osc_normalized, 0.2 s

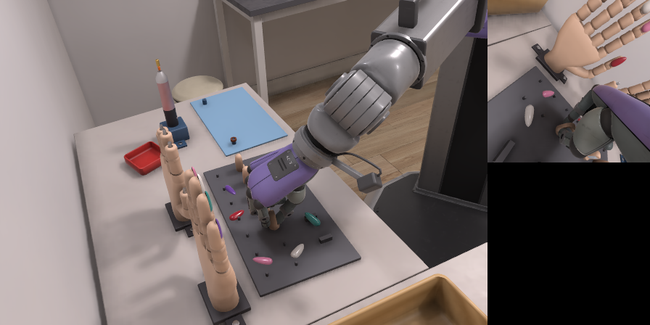R 726 -218 828, -17 -20 -97, 75 -66 0, 0, tips 16 39 121, 16 60 122, 7 33 81, -8 29 72, -17 30 63. Base. Camera 1126 35 1312, -64 -47 -61, -52 85 -11

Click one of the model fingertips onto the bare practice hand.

[0.000, -0.002, 0.050, 0.000, 0.000, 0.000, 1.00, 0.002, 0.006, -0.001, 0.006, -0.003, -0.008, -0.001, -0.001, -0.010, 0.001, -0.004, -0.014, 0.001, 0.001, -0.009, 0.000, 0.000, 0.000]
